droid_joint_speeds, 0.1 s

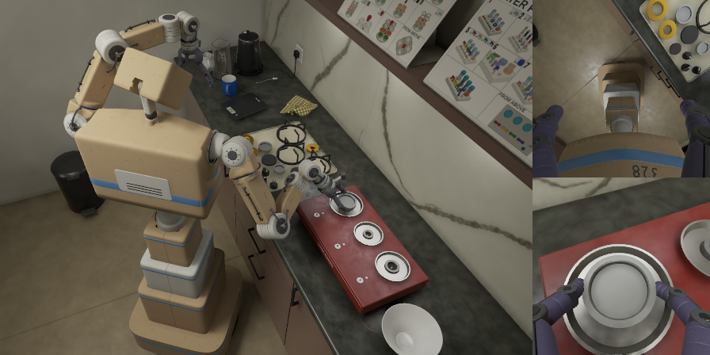R joints -28 30 32 122 32 -87 124, 202 -684 106, 14 -69 -71, -98 -20 0, 72, tips 0 -47 146, 0 42 146. L joints 158 -19 -139 63 -12 88 -58, 347 -14 455, 0 0 -100, 0 -100 0, 126, tips 0 75 146, 0 -74 147. Torso joints 579. Base. Camera -925 -585 1333, 68 14 -72, 23 -97 3

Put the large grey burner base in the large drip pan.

[0.00, -0.01, 0.00, 0.00, 0.00, 0.00, -0.01, 0.40, 0.000, -0.027, 0.000, 0.000, 0.030, 0.000, 0.00, 0.00, 0.00, 0.00, 0.00, 0.00, 0.00, 0.00, 0.000, 0.000, 0.000, 0.000, 0.000, 0.000, 0.000, 0.000, 0.000, 0.00]
